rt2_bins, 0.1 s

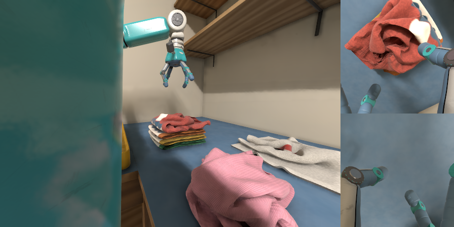R 489 -322 164, 0 -1 -100, -96 29 0, 34, tips 0 -24 123, 91 0 113, 0 24 123, -96 0 109. L 380 471 239, 0 0 -100, -100 1 0, 70, tips 0 42 123, 96 0 108, 0 -42 123, -96 0 109. Base. Head 60 9. Camera 125 80 194, 50 85 -15, 86 -51 0

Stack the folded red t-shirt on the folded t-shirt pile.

0 128 128 128 128 128 128 187 128 128 128 128 128 128 128 128 128 128 128 128 131 130 123 128 128 132 134 128 123 128 128 128 128 128 133 128 128 128 128 128 128 128 128 128
